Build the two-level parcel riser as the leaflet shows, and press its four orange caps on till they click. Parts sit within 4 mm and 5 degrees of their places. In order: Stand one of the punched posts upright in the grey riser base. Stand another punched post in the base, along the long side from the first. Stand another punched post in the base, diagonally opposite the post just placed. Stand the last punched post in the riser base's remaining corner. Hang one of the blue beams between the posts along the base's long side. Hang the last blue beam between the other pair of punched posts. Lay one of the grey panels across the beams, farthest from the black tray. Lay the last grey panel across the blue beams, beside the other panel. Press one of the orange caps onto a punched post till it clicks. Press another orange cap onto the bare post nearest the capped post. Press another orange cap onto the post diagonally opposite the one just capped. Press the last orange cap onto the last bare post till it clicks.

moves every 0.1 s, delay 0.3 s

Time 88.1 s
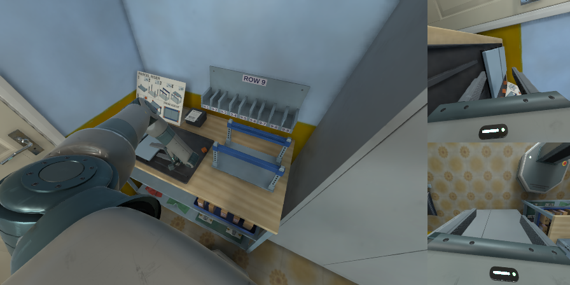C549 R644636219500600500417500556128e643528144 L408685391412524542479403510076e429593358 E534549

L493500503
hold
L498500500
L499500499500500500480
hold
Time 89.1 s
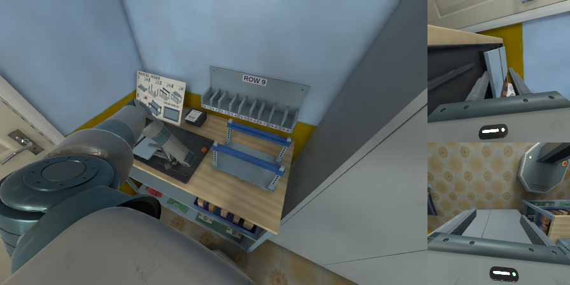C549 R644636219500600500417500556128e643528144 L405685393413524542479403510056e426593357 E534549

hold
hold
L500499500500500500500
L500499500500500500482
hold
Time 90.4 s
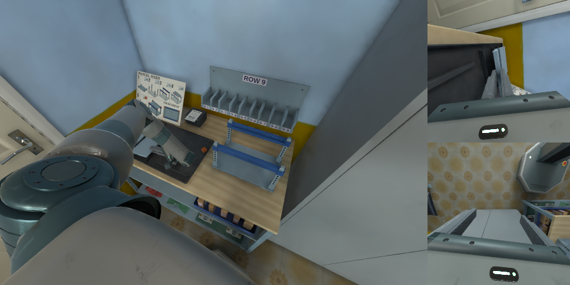C549 R644636219500600500417500556128e643528144 L404685393413524543478403510011e426593357 E534549

L515448504501512501500e484464507
L522452505501517501500e483470504
L528461506501522501500e481482499
L530470506501523502500e479492495
L531476507501524502500e476499491
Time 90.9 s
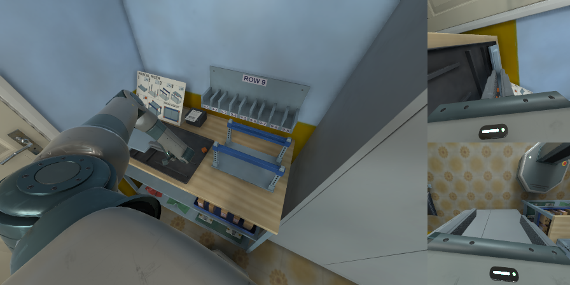C549 R645636219500600500417500556128e643529144 L408671394417524550479403512011e419581359 E534549

L531479506502524502500e476501490
L531481506501524501500e475502488
L532481505502524501500e475501488
L533482505501524501500e475501487
L533483505502524501500e474501486
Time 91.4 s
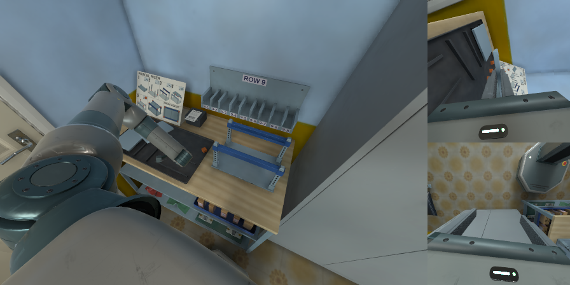C549 R645636219500600500417500556128e643528144 L421659397438523575486403518011e408578356 E534549

L534483505501524501500e472500484
L533483504502525501500e472499483
L533483504502525501500e470497482
L533484503502525501500e474494484
L534484503501525500500e477490486
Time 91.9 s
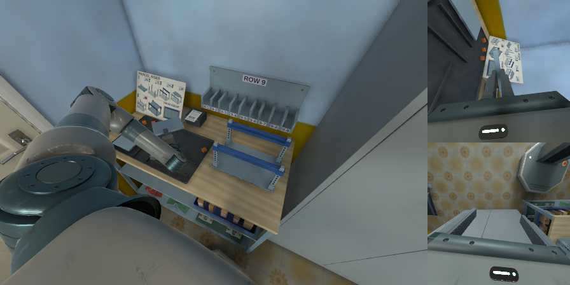C549 R645636219500600500417500556128e643529144 L435653400467522592493402521011e397578350 E534549

L535485502501524500500
L535485502501524500500
L534486501502524500500
L534487500502525501500
L534487500502525500500
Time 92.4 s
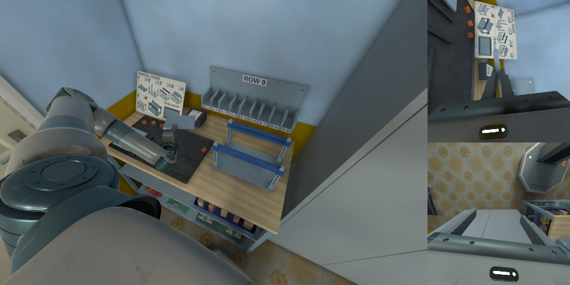C549 R645636219500600500417500556128e643529144 L449646401501521598501402521011e387573344 E534549

L533487500501525500500
L533488499501524500500
L533488499501524500500
L533489498501524500500
L533490498501525500500
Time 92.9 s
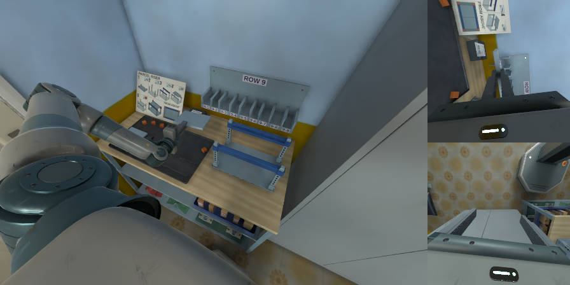C549 R645636219500600500417500556128e643529144 L463641402535519592508402517011e379567339 E534549

L532490498501525499500
L531491497501524499500
L531492497501524499500
L531492497501524500500e508497508
L530494497501524500500
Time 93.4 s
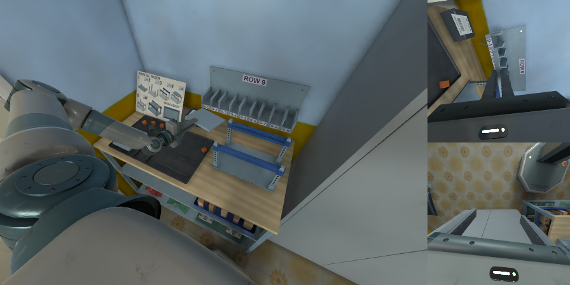C549 R645636219500600500417500556128e643529144 L478636401565518574513402512011e376564336 E534549

L530494496501523500500
L530495496501523500500
L529496495501523499500
L529497495501524499500
L529497494501524499500
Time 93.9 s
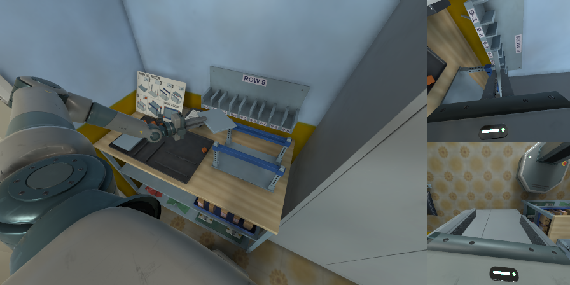C549 R645636219500600500417500556128e643529144 L491634400586517547516401506011e380563340 E534549

L529499494501524499500e537502527
L528500493501524499500e540504527
L527501493500524499500
L527502493500524500500
L527502493500524499500
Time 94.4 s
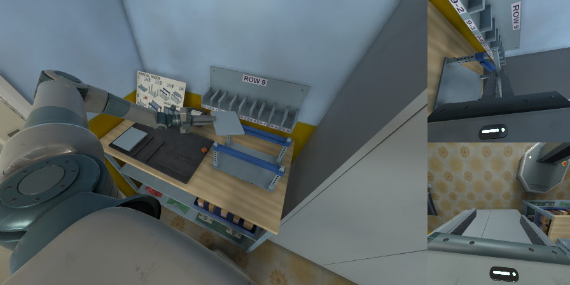C549 R645636219500600500417500556128e643529144 L503633398598516515516401499011e393563350 E534549

L528503493501524499500
L530503492501523499500
L534504490501522499500
L538504487501520499500
L540504484501516498500
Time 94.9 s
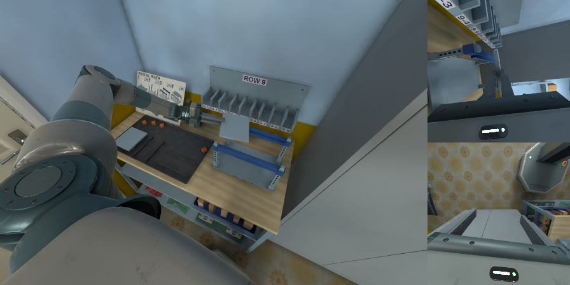C549 R644636219500600500417500556128e643528144 L514635396597515480514401493011e415566361 E534549

L540504482501510498500
L540504481501505498500
L539504480
L538504480
L538504480501500499500
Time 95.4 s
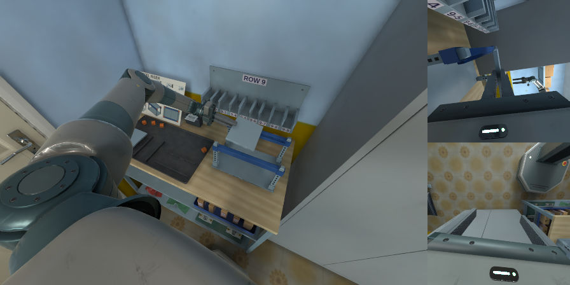C549 R644636219500600500417500556128e642528143 L530637391589514458510401488011e435571365 E534549

L536504481
L533504482501500499500
L524502487e520503501
L516501491
L508499495500500499500
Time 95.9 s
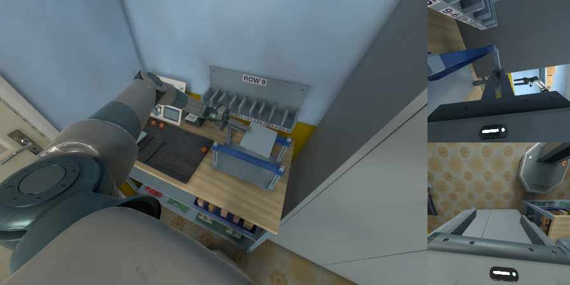C549 R644636219500600500417500556128e643528143 L546640383589515457510401486011e443572366 E534549

L504499496
hold
hold
hold
hold
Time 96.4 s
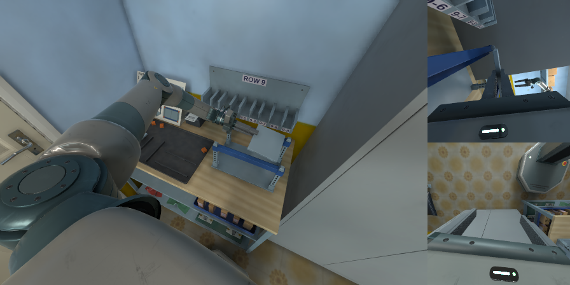C549 R644636219500600500417500556128e642528143 L552641380589514457509401486011e446573366 E534549

hold
hold
L498498499
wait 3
L499500499500500498500
L500501499
L500502498
L501502499
L500504498
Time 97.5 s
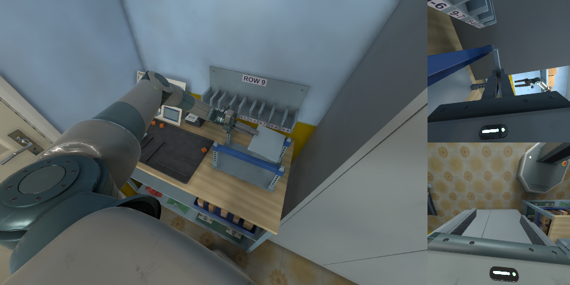C549 R644636219500600500417500556128e643528144 L552641380589514457508401486011e446573366 E534549

L500505497
L498505495
L498504494
L498505494498500500500
L499505496496500501500
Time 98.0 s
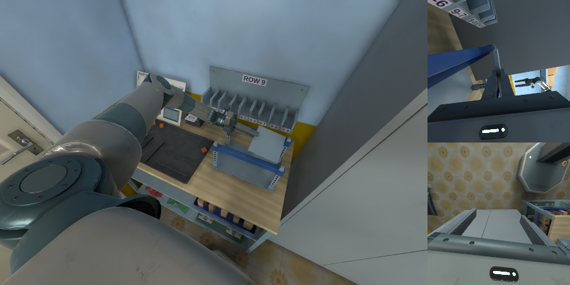C549 R644636219500600500417500556128e643528143 L553643379589513457508401485011e447575366 E534549

L500506498494500502500
L501506499494499502500
L502505500495499502500
L502504499496499502517
hold
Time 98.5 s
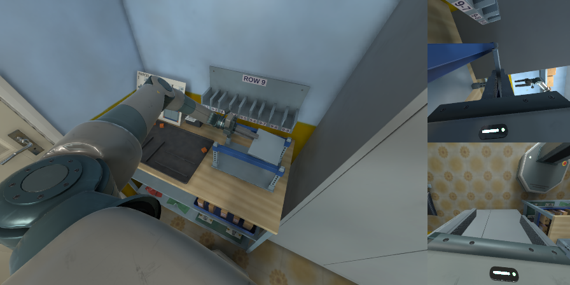C549 R644636219500600500417500556128e643528144 L553646378589513457510401490011e448577366 E534549

hold
hold
L499500500500500500521
hold
L498499500500500500524
